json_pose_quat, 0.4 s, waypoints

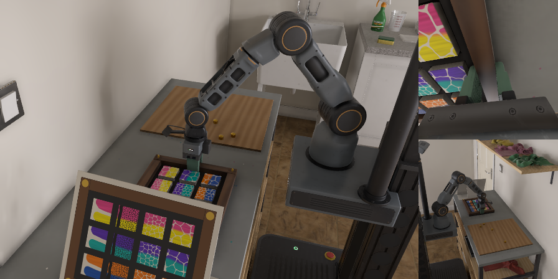R 479 154 32, 0 0 -100, 1 -100 0, 25. Base. Camera 221 1071 737, 19 -82 -54, -97 -25 4
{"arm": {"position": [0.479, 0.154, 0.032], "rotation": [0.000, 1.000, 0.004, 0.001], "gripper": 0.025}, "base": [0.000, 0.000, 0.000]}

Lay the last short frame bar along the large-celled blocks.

{"arm": {"position": [0.479, 0.154, 0.031], "gripper": 0.040}}
